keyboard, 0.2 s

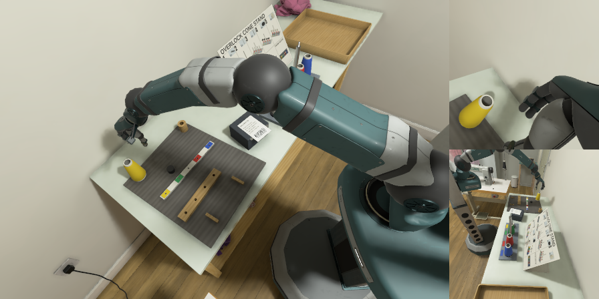R -379 636 472, 1 100 0, -92 1 39, 50, tips 15 14 124, 21 79 125, 4 79 126. Base. Camera 1636, -10 83 54, 99 11 0

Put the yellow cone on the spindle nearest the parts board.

> a36 f15 s19 q2
